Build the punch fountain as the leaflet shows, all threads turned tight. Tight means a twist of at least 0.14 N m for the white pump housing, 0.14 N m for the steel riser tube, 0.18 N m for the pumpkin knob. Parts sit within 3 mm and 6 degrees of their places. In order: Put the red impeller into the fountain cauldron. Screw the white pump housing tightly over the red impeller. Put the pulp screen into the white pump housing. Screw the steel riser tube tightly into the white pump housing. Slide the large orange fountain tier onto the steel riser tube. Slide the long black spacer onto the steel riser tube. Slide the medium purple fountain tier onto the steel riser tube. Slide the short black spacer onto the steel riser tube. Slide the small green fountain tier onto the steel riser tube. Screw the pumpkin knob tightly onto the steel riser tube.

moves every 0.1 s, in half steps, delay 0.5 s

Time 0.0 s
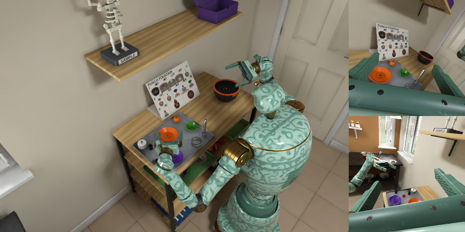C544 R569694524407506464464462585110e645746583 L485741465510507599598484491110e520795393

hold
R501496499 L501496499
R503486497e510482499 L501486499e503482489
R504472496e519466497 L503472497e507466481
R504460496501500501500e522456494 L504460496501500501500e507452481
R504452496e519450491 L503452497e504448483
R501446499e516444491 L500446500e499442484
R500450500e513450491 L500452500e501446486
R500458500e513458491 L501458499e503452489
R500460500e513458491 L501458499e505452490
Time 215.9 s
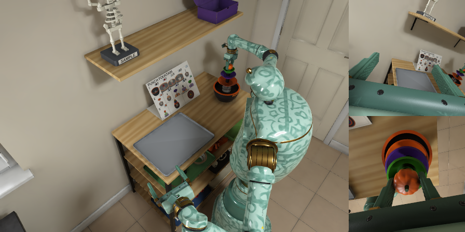C544 R592754636501600501569499572048e640702581 L482697373450507586585483550110e563744328

R500500500499618501500
R500500500499618501500
R501500501499618501500e501498499
R503500500499618501500
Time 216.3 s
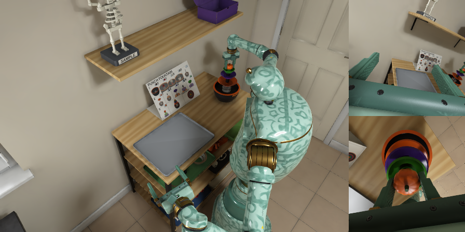C544 R592754636501600501600499506048e640702581 L482697373450507586585483550110e563743328

R503500500500616500500
R501500499500618500500
R503500500500618500500
R503500500499618501500e501502501
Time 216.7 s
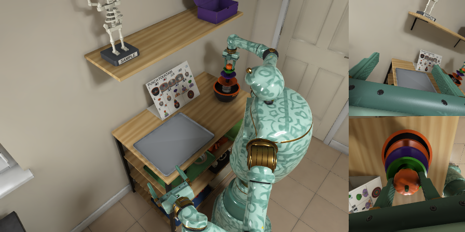C544 R591754636501600500570500428048e640700581 L482698373450507586585483550110e563744328

R503500500499618501500
R501500499499618501500
R501500499497616500500
R501500499497616500500
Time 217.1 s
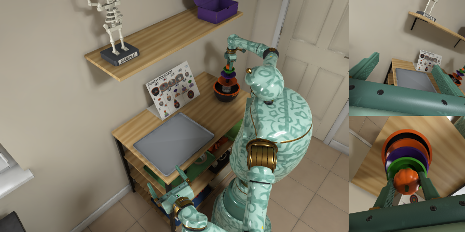C544 R591754636500600501492501400048e640698581 L482697373450507586585483550110e563744328

R501498499499616501500
R501498499499618501500
R501498499499618501500e500500500
R501498499499618501500
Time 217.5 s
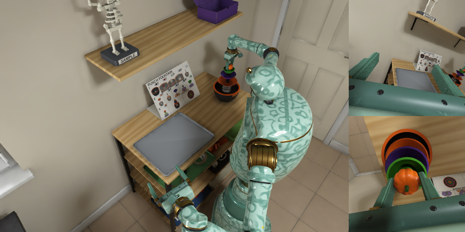C544 R592754636500600501420501440048e640698581 L482698373450507586585483550110e563743328

R500498500500616503500
R501498499501618501500
R500498500501614501500
R500498500501596501500
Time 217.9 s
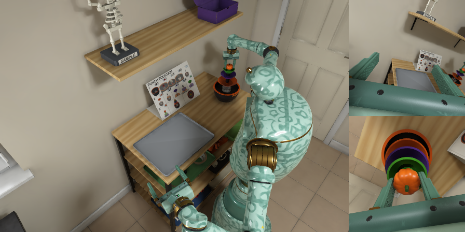C544 R592755636501600501402501521048e640696581 L482698374450507586585483550110e563743328

R500498500501572501500
R501498499499552501500
R500500500499536501500e500504500
R501500501500522500500
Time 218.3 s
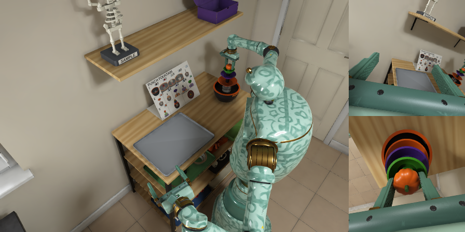C544 R592755636501600500450500586048e639695581 L482697373450507586585483550110e563743328

R501500499
hold
hold
R500500500500504500523
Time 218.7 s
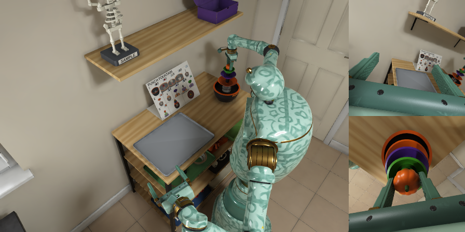C544 R592755636500600500486500599049e639694581 L482698373450507586585483550110e563743328

hold
hold
hold
R500498500500496500500
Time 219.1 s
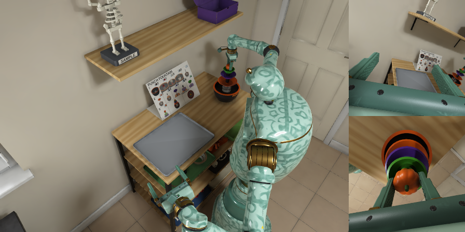C544 R592755636500600501489499599048e640694581 L482697373450507586585483550110e563744328

R501490499504480502500
R501480499511460503500
R503470500518448505500
R500460500527440506500
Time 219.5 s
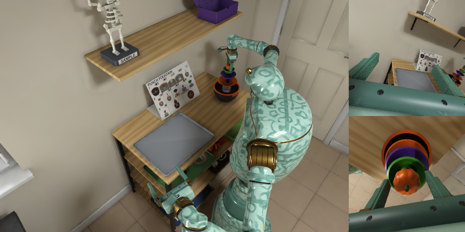C544 R592755636500600501491499600071e640694581 L482697373450507586585483550110e563744328

R500452494534436505500e557494471
R504450483534434502500
R510460451529434493500
R514476417524434481500
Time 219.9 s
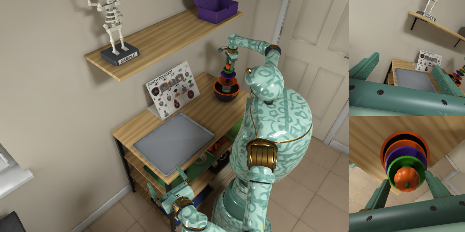C544 R592751636497600507467492594071e643693579 L482697373450507586585483550110e563744328

R517486399523436474500e558488451
R517488396520436471500e549490453
R516490405517440471500e540492458
R514490417514442471500e532494466
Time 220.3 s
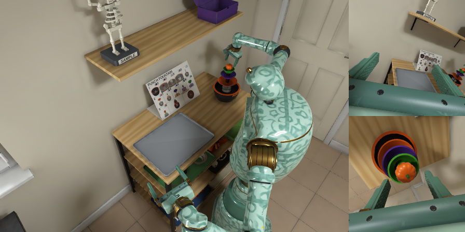C544 R593742631489596527428474564071e656691572 L482697374450507586585483550110e563743328

R512494438511448474500
R508496461507456478500
R504498483502474487500
hold
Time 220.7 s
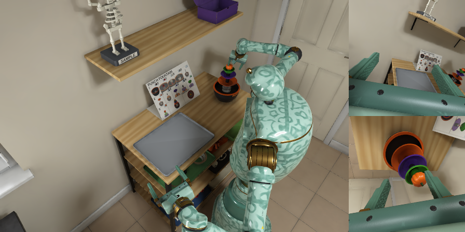C544 R596739611492592538404484521071e667688562 L482698373450507586585483550110e563744328

hold
hold
hold
hold
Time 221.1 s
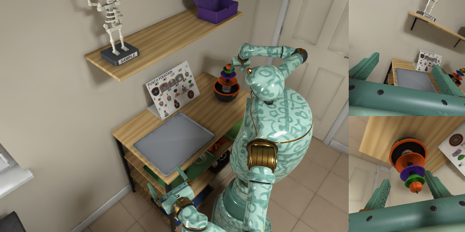C544 R597737601494591542401498490071e670688558 L482697373450507586585483550110e563743328

hold
hold
hold
hold
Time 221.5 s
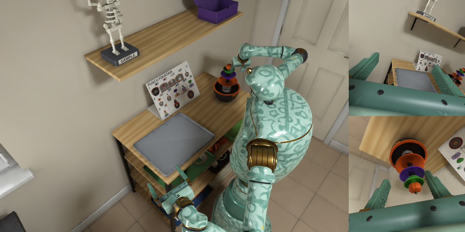C544 R597737602494591541401498489071e670688558 L482697373450507586585483550110e563743328

hold
hold
hold
hold
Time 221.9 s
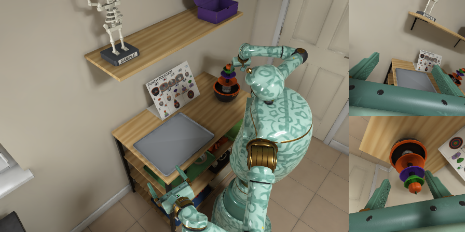C544 R597738602494591541401498490071e670688558 L482697373450507586585483550110e563743328

hold
hold
hold
hold
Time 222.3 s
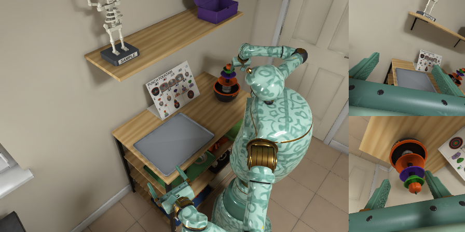C544 R597737602494591541401498490071e670688558 L482697373450507586585483550110e563743328

done
